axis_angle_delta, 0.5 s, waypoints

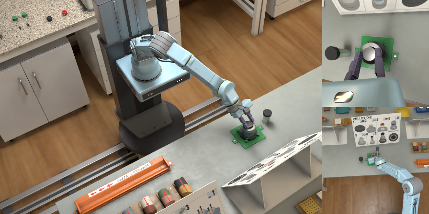R 700 183 92, 67 21 -72, 29 -96 -1, 30. Camera 1551 -581 1649, -57 25 -78, 48 87 -8

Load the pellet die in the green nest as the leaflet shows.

position: 0.0 0.0 -0.7; gripper: 2.3
